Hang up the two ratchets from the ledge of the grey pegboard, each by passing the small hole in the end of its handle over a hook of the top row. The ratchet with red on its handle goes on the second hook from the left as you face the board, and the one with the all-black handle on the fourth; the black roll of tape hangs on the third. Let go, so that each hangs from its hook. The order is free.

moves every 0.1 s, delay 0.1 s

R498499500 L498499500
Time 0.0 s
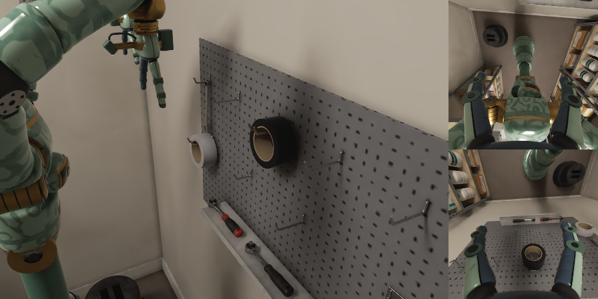C528 R472552399500600500452500588083t500451596i500549597e433533355 L447552464500600500548500412083t500550596i500451597e390529484

R498501500 L498501500e503504503
R498505501e496502504 L498506501e506512509
R498511501e493505506 L498511501e508520511
R497516501e493511506 L497516501e509526511
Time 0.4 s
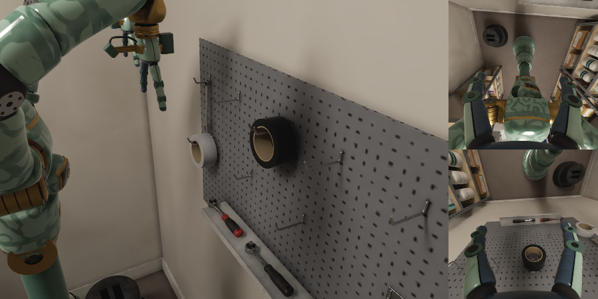C528 R472554399500600500452500588083t500450596i500549597e432534356 L447554464500600500548500412083t500550596i500451597e391531486

R497520501e494516504 L497520501e509529511
R497524500e497519502 L498525500e509531512
R498524500e500520500 L498525500e508530510
R498521500e501520501 L498521500e507527506
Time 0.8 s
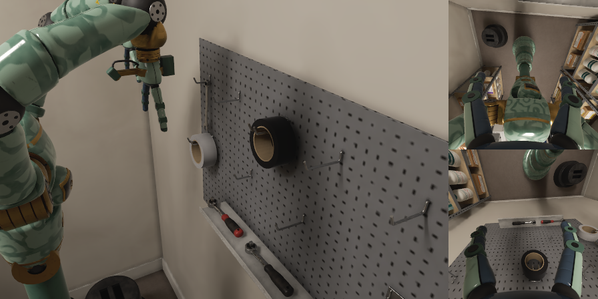C528 R472564399500600500452500588083t500450596i500549597e429540357 L447564465500600500548500412083t500550596i500451597e394543491

R498520500e501520501 L498520500e506526504
R498520500e501520501 L498520500e506526504
R498519500e502520502 L498519500e506525503
R498519500e502520502 L498519500e505525503
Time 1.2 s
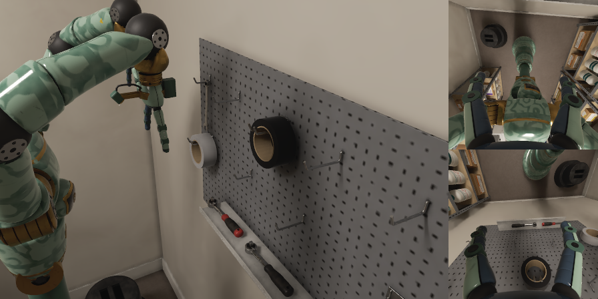C528 R472573399500600500452500588083t500450596i500549597e429549357 L447573464500600500548500412083t500550596i500451597e397555493

R498520500e501520501 L498520500e505525503
R498519500e501520502 L498519500e505525503
R498519501e502520502 L498519500e505525503
R498519501e502520501 L498520500e505525503
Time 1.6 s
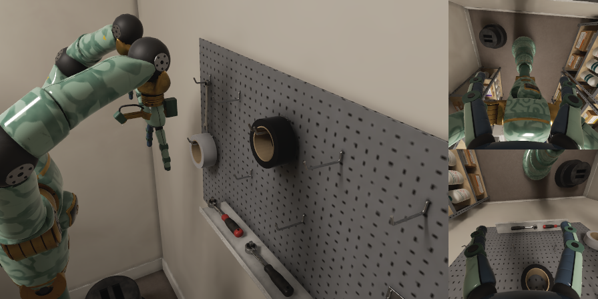C528 R472582399500600500452500588083t500450596i500549597e429558357 L447582464500600500549500413083t500550596i500451597e399565494

R498519500e501520501 L498520500e505525503
R498519500e501520501 L498520500e505525502
R498520500e501520501 L497519501e503523501
R498519500e501520501 L497519501e502522501
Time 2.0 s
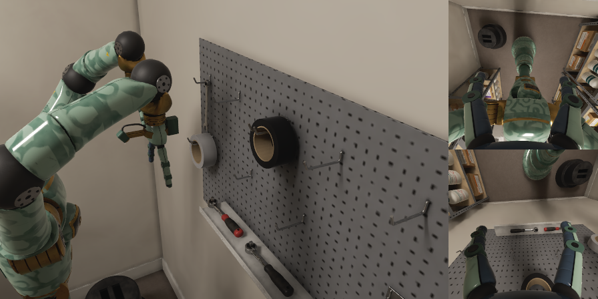C528 R472591399500600500452500588083t500450596i500549597e429567357 L447591464500600500548500413083t500550596i500451597e400576496

R498519500e501520502 L498519500e502521500
R498517500e501520502 L498518500e502520499
R498513500e501519504 L498514500e501519497
R498508500e501513503 L498508500e501512497
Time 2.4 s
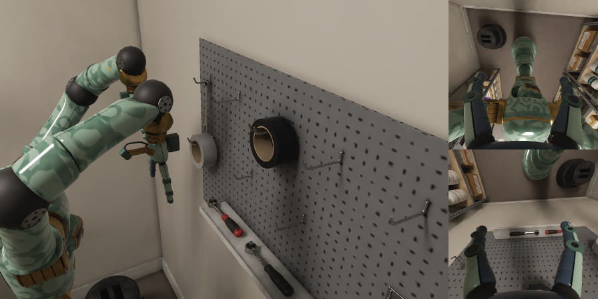C528 R472599399500600500452500588083t500450596i500549597e429576357 L447599465500600500549500413083t500550596i500451597e401585496

hold
hold
hold
hold
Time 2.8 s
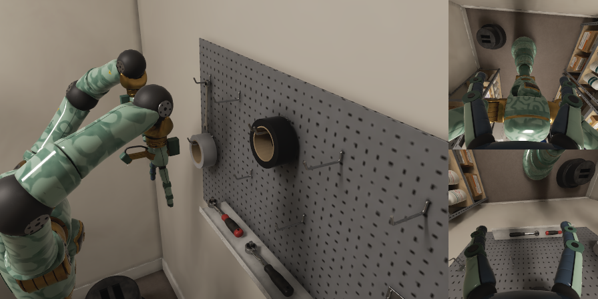C528 R472600399500600500452500588083t500450596i500549597e429579358 L447601464500600500549500413083t500550596i500451597e401588495

hold
R499500498
R501500491502501499500 L498500500
R503501481503503498500
R505504471504503497500e495510481
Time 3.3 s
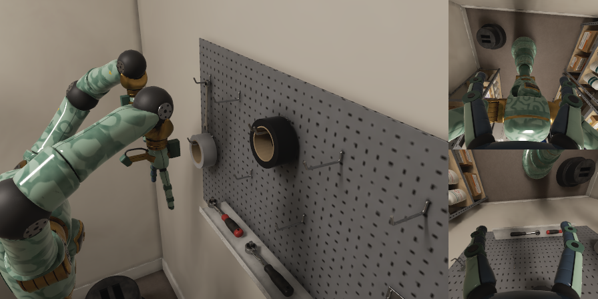C528 R473600396501600502453498588083t500450596i500549597e429580356 L447601465500600500549500413083t500550596i500451597e401588495

R508507463506503497500e493514476
R509511457507504497500e494520471
R510518453508503497500e495526468
R511527452509502497500e497533466
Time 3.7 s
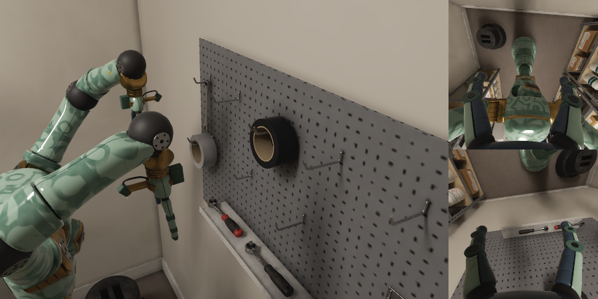C528 R477604380506599512457492590083t500450596i500549597e427586345 L447601464500600500549500413083t500550596i500451597e401588495

R512535455509500498500e500539467
R513544463509496499500
R515552474508493499500
R518557488507489499500e517551481
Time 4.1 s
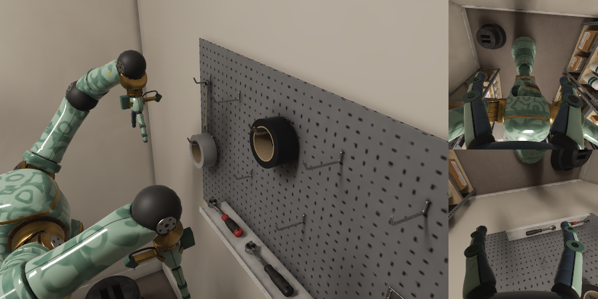C528 R484622362507596526454480587083t500450596i500549597e427603331 L447601464500600500548500413083t500550596i500451597e401588495

R521559504506485498500e526554488
R522558521505481497500e533550498
R521553536502476497500e537543507
R517545548499472496500e541535515
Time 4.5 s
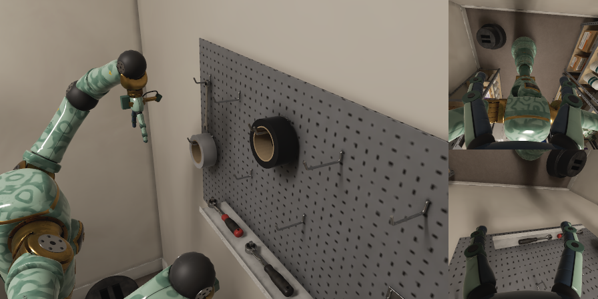C528 R494647366502593535434475570083t500450596i500549597e436625326 L447601464500600500548500413083t500550596i500451597e401588495

R513536556496470494500e542528523
R509527560492469492500e542517529 Le501499499
R506518560490468489500e539506533 Le501501499
R503509559488466486500e538496537 Le502501498
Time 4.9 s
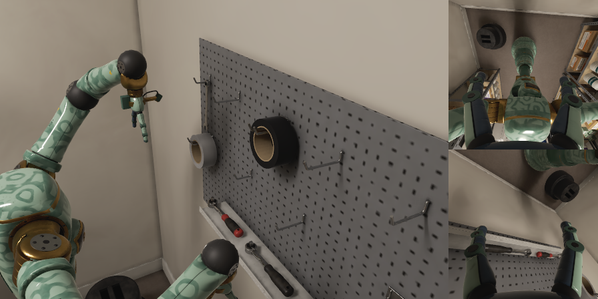C528 R499662390496596527408486536083t500450596i500549597e454637335 L447601464500600500548500413083t500550596i500451597e401588495

R501503553486469485500e532489537 Le502500498
R500498545486472484500e525483535
R500495538486475484500e520479534
R499493531486478485500e515478531
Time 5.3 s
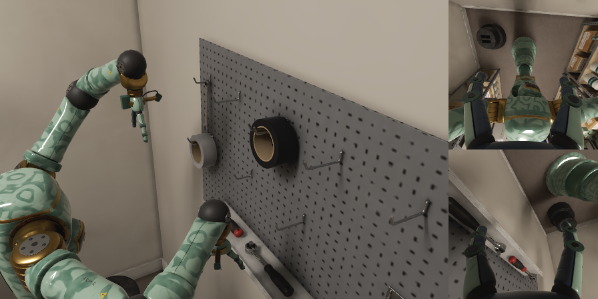C528 R501663412511599508401512490083t500450596i500549597e467633351 L447601464500600500548500413083t500550596i500451597e400588495

R500491524486482486500e510478526
R500491518488485487500e507481523
R500492513490488489500e504485517
R499493509492492492500e502487513
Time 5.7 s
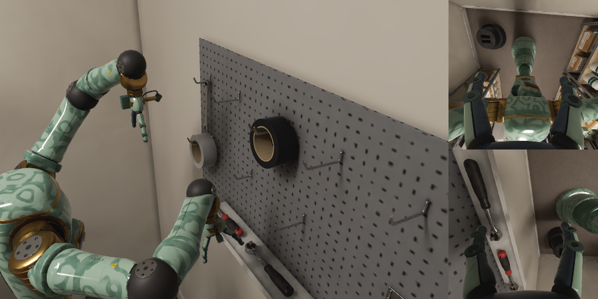C528 R502660421531595495412526461083t500450596i500549597e472624362 L447601464500600500548500413083t500550596i500451597e401588495

R499495505495495495500e501491509
hold
hold
hold
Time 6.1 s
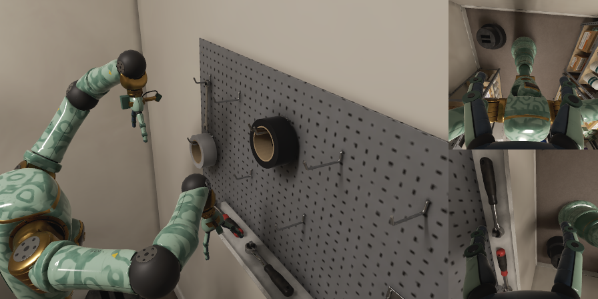C528 R502659423537592491416529454083t500450596i500549597e472620365 L447601464500600500549500413083t500550596i500451597e401588495

hold
R498499501
R497498501
hold
R497499500
hold
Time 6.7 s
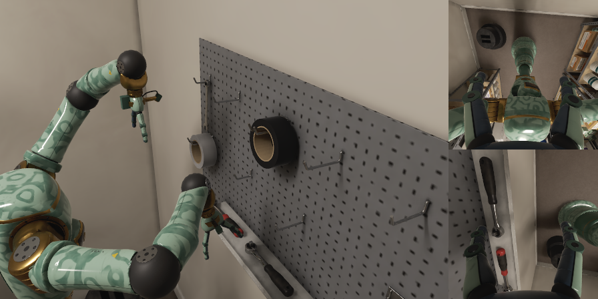C528 R502658423537592491416529454083t500450596i500549597e472620365 L447601464500600500548500413083t500550596i500451597e401588495

hold
R507503505t500505500i500493500
R517508510t500512500i500488500
R525512515t500512500i500489500
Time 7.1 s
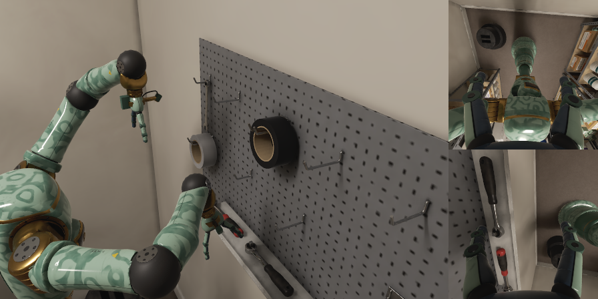C528 R503659424537592491416529454083t500451597i500548597e472620366 L447601464500600500548500413083t500550596i500451597e401588495

R530515517t500510499i500490499
R530516518t500507500i500489500
R528516516t500505500i500489500
R522514513t500505500i500488500
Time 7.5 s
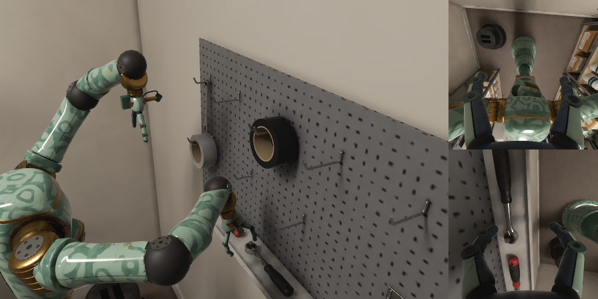C528 R516665431537593491416529454058t500465596i500534597e476623376 L447601464500600500549500413083t500550596i500451597e401588495

R515511509t500505500i500488500
R507506505t500506500i500490500
Rt500507500i500495500
Rt500508500i500496500
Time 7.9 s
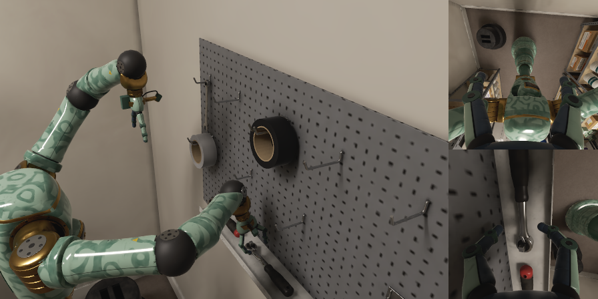C528 R524671435537592491416529454038t500471597i500520597e477626383 L447601465500600500548500413083t500550596i500451597e400588495

Rt500504500i500497499
Rt500511497i500481493
Rt500505500i500499500
R499502500t500511497i500487495
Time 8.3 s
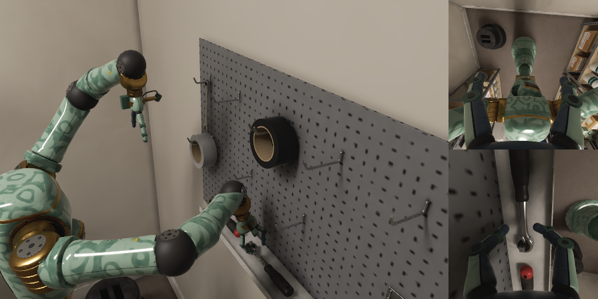C528 R524671435537592491416529454024t500479596i500514596e477626383 L447601464500600500549500413083t500550596i500451597e400588495

R501507501t500499501i500509503
R503513502t500498501i500507502
R504517502
R503517502
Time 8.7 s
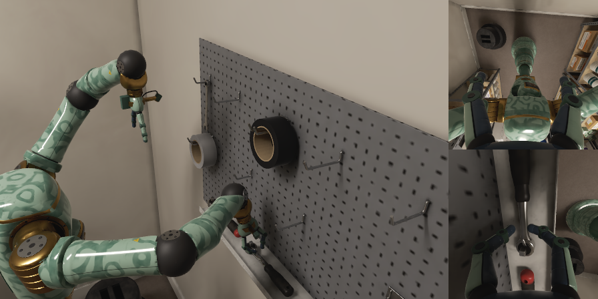C528 R525674436537592491416529454017t500484596i500512596e477628385 L447601464500600500549500413083t500550596i500451597e401588495

R502514502
R501511502
R501509502
R501507501
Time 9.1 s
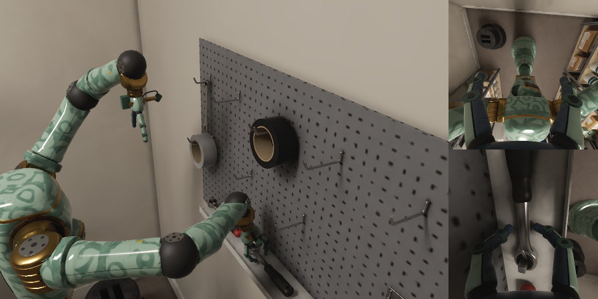C528 R526681437537592491416529454023t500483596i500516597e478631387 L447601464500600500548500413083t500550596i500451597e401588495

R500505500
R499504500
Ri500502501
Ri500503502
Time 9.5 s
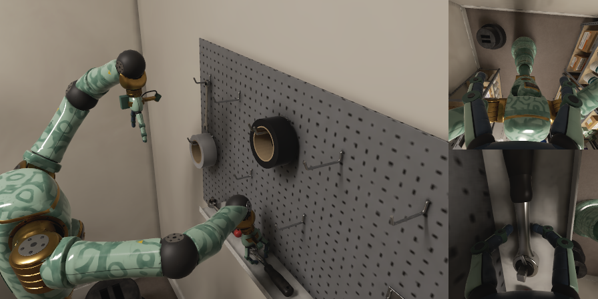C528 R527683437537592491416529454021t500483596i500514595e478633388 L446601464500600500548500413083t500550596i500451597e401588495

Ri500504502
Ri500505502
Rt500505500i500499502
Ri500498502
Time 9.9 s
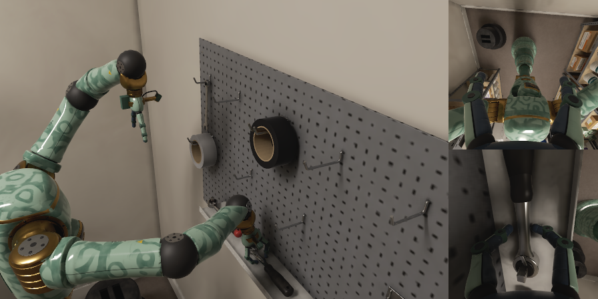C528 R527683437537592491416529454021t500483596i500514595e478633388 L447601465500600500549500413083t500550596i500451597e401588495

Rt500505500
Rt500505500i500503502
Rt500505500i500504501
Rt500505498i500495499
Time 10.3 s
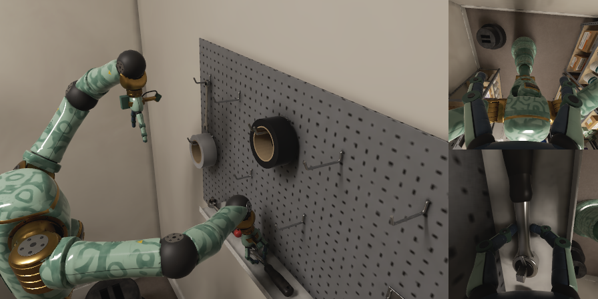C528 R527683437537592491416529454013t500488597i500512596e478633388 L447601464500600500548500413083t500550596i500451597e401588495

Rt500514493i500480491
Rt500522485i500468479
Rt500524483i500467475
Rt500524483i500468477
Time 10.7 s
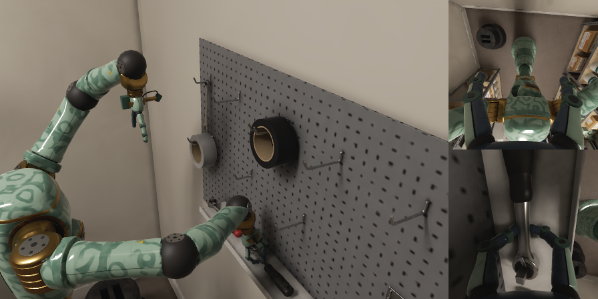C528 R527683437537592491416529454008t500491596i500510594e478633388 L447601465500600500549500413083t500550596i500451597e401588495

R498497500i500469478
R498493500
R498488500t500518490i500475486
R498483500t500511493i500482488
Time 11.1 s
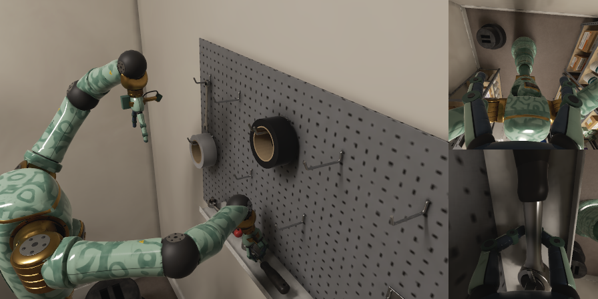C528 R527682437537592491416529454000t500499592i500503592e478633388 L447601465500600500549500413083t500550596i500451597e401588495

R491478496t500513491i500478484
R481474491t500515489i500476480e497483484
R471471484499499500500
R465469480499498499500t500517488i500474478
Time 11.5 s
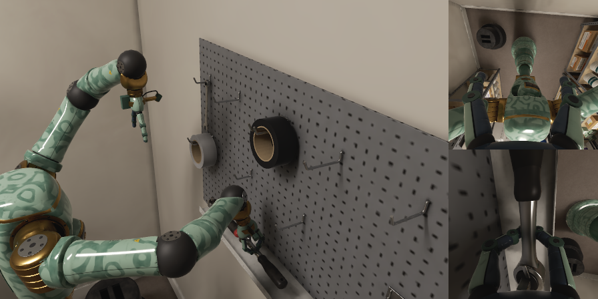C528 R523673434537592491416529454000t500499592i500503593e477628384 L447601465500600500548500413083t500550596i500451597e400588495

R467468477499494498500
R475467476498488496500i500473477
R483468477498484495500i500471474
R489471479498483495500t500515489
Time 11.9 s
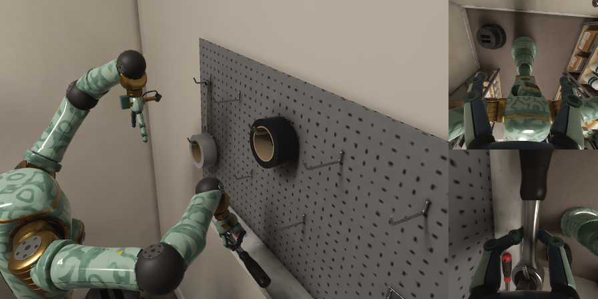C528 R511659424543590495425532443000t500501591i500505595e473621368 L447601464500600500548500413083t500550596i500451597e400588495

R492473481497483495500
R494475482497483495500
R496476483498483495500i500470473
R497477484498482495500
